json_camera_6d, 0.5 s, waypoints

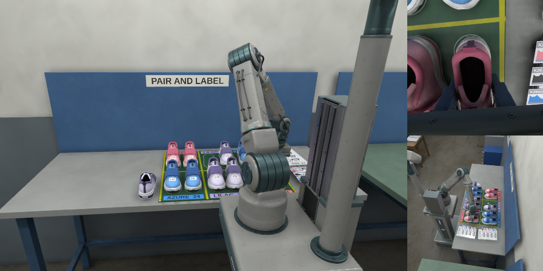R 324 156 1172, -1 94 35, 100 -2 9, 45. Base. Camera 585, 1 -94 -34
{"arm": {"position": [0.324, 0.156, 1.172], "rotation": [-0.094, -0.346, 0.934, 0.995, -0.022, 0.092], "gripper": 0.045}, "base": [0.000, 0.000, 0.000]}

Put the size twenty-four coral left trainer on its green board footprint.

{"arm": {"position": [0.323, 0.156, 1.173], "rotation": [-0.095, -0.339, 0.936, 0.995, -0.017, 0.095], "gripper": 0.064}, "base": [0.000, 0.000, 0.001]}
